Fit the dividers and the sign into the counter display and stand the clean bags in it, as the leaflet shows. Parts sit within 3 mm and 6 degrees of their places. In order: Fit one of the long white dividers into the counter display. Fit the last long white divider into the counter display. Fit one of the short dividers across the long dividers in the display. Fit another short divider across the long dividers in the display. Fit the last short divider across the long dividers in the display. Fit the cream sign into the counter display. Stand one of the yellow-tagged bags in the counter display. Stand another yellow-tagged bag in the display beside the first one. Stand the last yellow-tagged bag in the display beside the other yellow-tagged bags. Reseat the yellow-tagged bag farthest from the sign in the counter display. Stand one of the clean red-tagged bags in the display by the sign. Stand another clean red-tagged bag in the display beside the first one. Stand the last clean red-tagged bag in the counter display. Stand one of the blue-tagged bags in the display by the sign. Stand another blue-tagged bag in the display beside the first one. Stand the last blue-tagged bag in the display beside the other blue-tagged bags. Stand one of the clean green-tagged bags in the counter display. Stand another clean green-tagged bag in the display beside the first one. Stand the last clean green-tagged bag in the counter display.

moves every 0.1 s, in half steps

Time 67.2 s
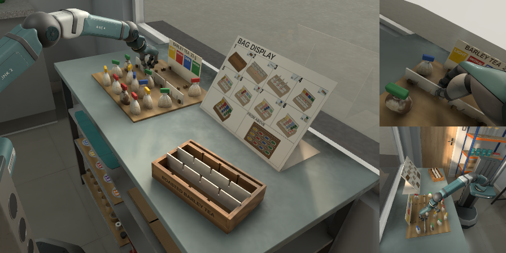C535 R457651575482595525583502555000t515540625i521554626m504555625e396580472

R500490500
R500474500
R500456500
R500442500
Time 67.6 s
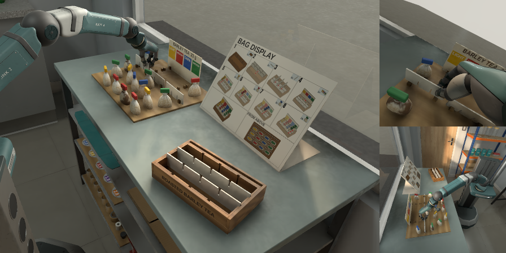C535 R457646575482595525583502555000t515540625i521554626m504554626e396578472

R503432493
R510426480500502500500
R524434458500506500500
R537462431500510500500
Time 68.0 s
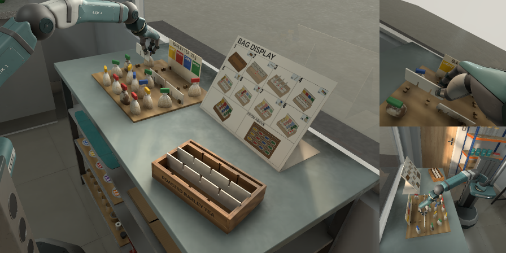C535 R460631571483595525585501553000t515540625i521554626m504554626e395572467

R544484414502514501500
R546492406502516501500
R542492405500516500500
R539492401500516500500
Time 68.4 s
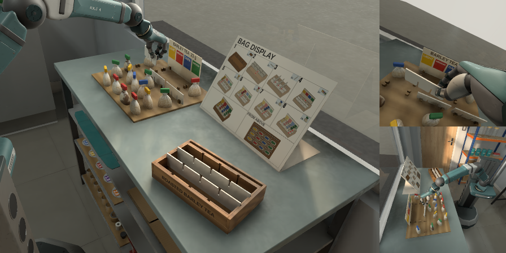C535 R469629552486595528590501543000t515540625i521554626m504554626e395560456

R537490401500516500500
R535490400500516500500
R531490400500516500500
R525492398500516500500
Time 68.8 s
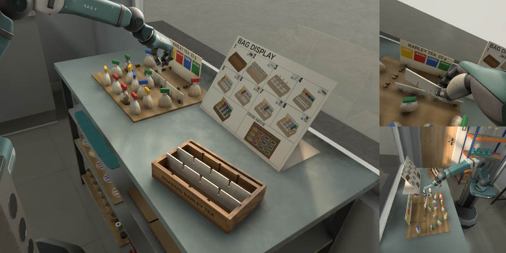C535 R476627531489594531595500532000t515540625i521554626m504554626e393552445

R523490397500516500500
R522490396499518502500
R517490397499518502500
R512490394500518500500
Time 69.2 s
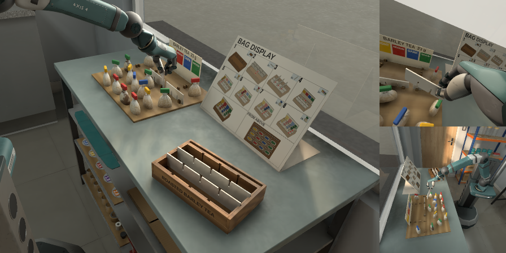C535 R480625509493594533598500520000t515540625i521554626m504554626e389545434

R508490393500518500500
R505490394500518500500
R503490395500518500500
R497494397500518500500
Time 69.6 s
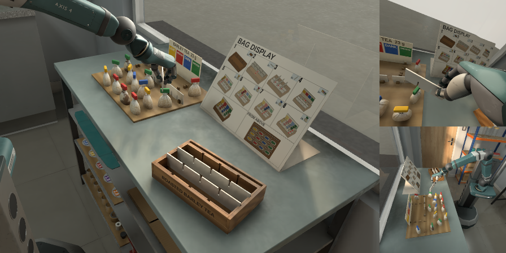C535 R481622487498594535600500507000t515540625i521554626m504554626e382540425

R495506418500514500500
R498522454500508500500
R501526483
R502516494
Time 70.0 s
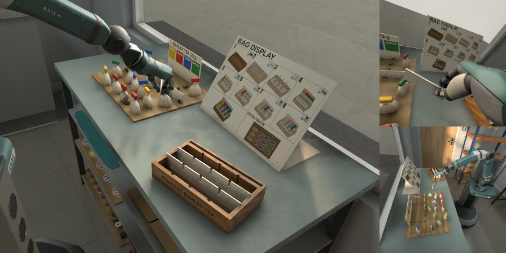C535 R480626476500594535600500500000t515540625i521554626m504554626e379538421

hold
hold
hold
B502500496
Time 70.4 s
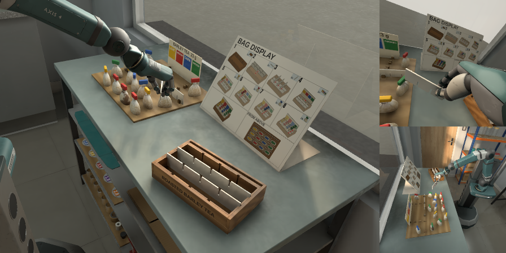C535 R480626476500594535600500500000t515540625i521554626m504554626e380538421

B507500486
B514500471
R500500500 B520499457
B526499444
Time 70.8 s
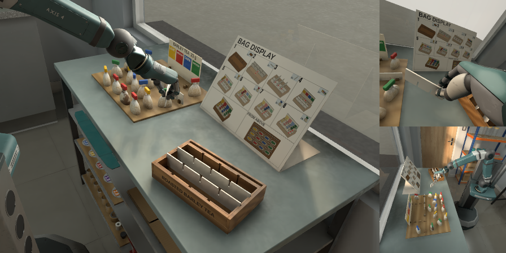C535 R486626469504594535599500490000t515540625i521554626m504554626e380538424

B531498436
R502500501 B534498429
B535498426
R501500498 B535498428
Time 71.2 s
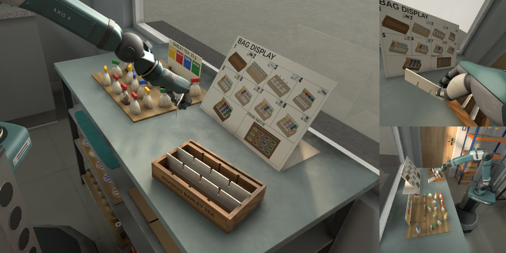C535 R497626455511594533595500469000t515540625i521554626m504554626e384538433

B533498431
R500500500500500500500 B529498439
B524499450
B518499464
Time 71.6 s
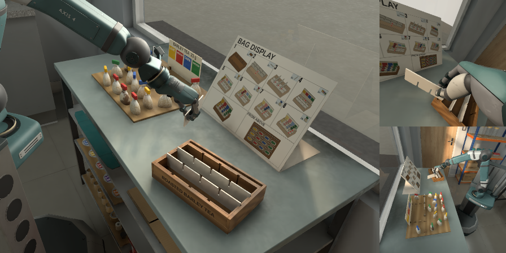C535 R503626443516594531588500453000t515540625i521554626m504554626e388538440

R499500502 B511499478
hold
hold
R498502484500504500500 B500500500
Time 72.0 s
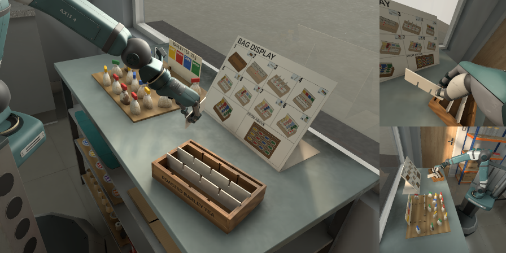C535 R503626440517594530587500451000t515540625i521554626m504554626e389538442

R497504466501508498500
R493508443499512497500t500508498m500497498
R487510421499516497500
R484512413500518496500
